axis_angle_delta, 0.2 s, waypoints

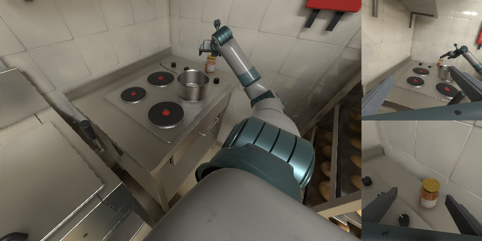R 513 -865 152, 50 -65 -56, -80 -60 -3, 110. L 643 45 285, 18 -98 -7, -93 -20 32, 128. Camera 104 -65 491, 43 -54 -73, -78 -62 0

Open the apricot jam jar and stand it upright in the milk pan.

right position: -0.3 -3.1 -2.3; rotation: 0.06 0.43 -0.90 5.0
left position: 0.0 0.0 0.0; rotation: -0.78 -0.57 -0.24 0.1
